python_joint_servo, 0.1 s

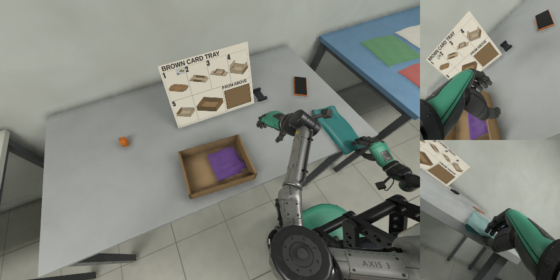R joints 11 47 -78 113 -70 -74 110, 363 -124 812, 71 -2 -70, 70 -1 71, 8, tips 15 35 124, 21 59 125, 4 59 125, -13 57 122, -28 58 110. L joints 69 69 -75 115 50 -61 52, 503 256 966, 0 0 -100, -100 3 0, 60, tips 15 -9 124, 21 -84 125, 4 -84 125, -13 -85 122, -28 -87 109. Torso joints 315. Base. Camera 203 612 1601, 49 -16 -86, -38 -93 -4
right.servo_j([0.193, 0.823, -1.353, 1.972, -1.219, -1.293, 1.916])
right.gripper.move(0.008)
right.move_thumb(0.015, 0.035, 0.124)
right.move_index(0.021, 0.059, 0.125)
right.move_middle(0.004, 0.059, 0.125)
right.move_ring(-0.013, 0.057, 0.122)
right.move_little(-0.028, 0.058, 0.110)
left.servo_j([1.198, 1.208, -1.312, 2.006, 0.881, -1.059, 0.901])
left.gripper.move(0.060)
left.move_thumb(0.015, -0.009, 0.124)
left.move_index(0.021, -0.084, 0.125)
left.move_middle(0.004, -0.084, 0.125)
left.move_ring(-0.013, -0.085, 0.122)
left.move_little(-0.028, -0.087, 0.109)
torso.move(0.315)
base.move(0.000, 0.000, 0.000)

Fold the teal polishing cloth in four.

right.servo_j([0.190, 0.821, -1.355, 1.966, -1.224, -1.295, 1.921])
right.gripper.move(0.002)
right.move_thumb(0.015, 0.039, 0.124)
right.move_index(0.021, 0.055, 0.125)
right.move_middle(0.004, 0.054, 0.125)
right.move_ring(-0.013, 0.052, 0.122)
right.move_little(-0.028, 0.052, 0.110)
left.move_index(0.021, -0.085, 0.125)
